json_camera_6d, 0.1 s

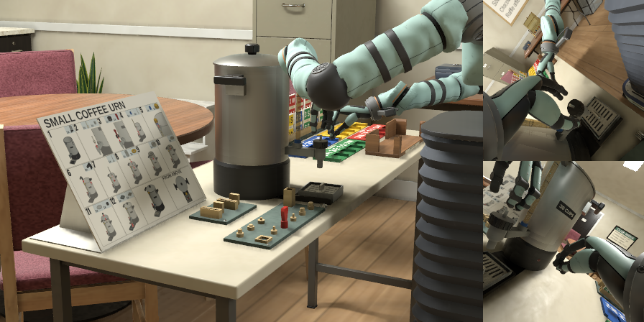R 244 -66 2008, -52 85 6, -84 -52 13, 0, tips 12 42 104, 22 40 102, 3 39 101. L 193 -84 1857, 0 97 23, -54 20 -82, 49, tips 12 -8 105, 20 -70 106, 5 -70 106. Base. Camera 548, 0 -97 -24
{"right": {"position": [0.244, -0.066, 2.008], "rotation": [-0.148, -0.016, -0.989, -0.842, -0.522, 0.134], "gripper": 0.000, "thumb": [0.012, 0.042, 0.104], "index": [0.022, 0.040, 0.102], "middle": [0.003, 0.039, 0.101]}, "left": {"position": [0.193, -0.084, 1.857], "rotation": [0.843, 0.123, -0.524, -0.539, 0.199, -0.819], "gripper": 0.049, "thumb": [0.012, -0.008, 0.105], "index": [0.020, -0.070, 0.106], "middle": [0.005, -0.070, 0.106]}, "base": [0.000, 0.000, 0.000]}

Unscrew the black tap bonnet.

{"right": {"position": [0.244, -0.066, 2.008], "rotation": [-0.147, -0.016, -0.989, -0.842, -0.522, 0.133], "gripper": 0.000, "thumb": [0.009, 0.036, 0.105], "index": [0.021, 0.039, 0.101], "middle": [0.002, 0.042, 0.102]}, "left": {"position": [0.197, -0.085, 1.871], "rotation": [0.765, 0.159, -0.624, -0.644, 0.181, -0.743], "gripper": 0.050, "thumb": [0.012, -0.008, 0.105], "index": [0.020, -0.070, 0.106], "middle": [0.005, -0.070, 0.106]}, "base": [0.000, 0.000, 0.000]}
